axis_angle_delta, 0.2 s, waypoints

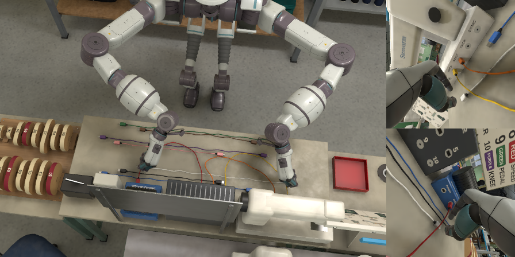R 884 -215 64, 10 -57 -82, 99 2 11, 8, tips 21 38 153, 24 78 155, 9 54 92. L 873 466 70, 7 58 -81, -99 -4 -11, 8, tips 21 -38 153, 24 -78 155, 9 -55 93. Base. Camera 1466 73 1757, -42 -4 -91, -13 99 1

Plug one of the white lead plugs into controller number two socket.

right position: -0.2 0.0 -0.6; rotation: -0.48 -0.11 -0.87 0.6; gripper: 0.7; thumb: 0.0 0.0 0.0; middle: 0.0 0.0 0.0
left position: -0.1 0.6 -1.0; rotation: 0.68 -0.13 0.72 0.3; thumb: 0.0 0.0 0.0; index: 0.0 0.1 0.0; middle: 0.0 0.0 0.0
base: 0.0 0.0 0.0
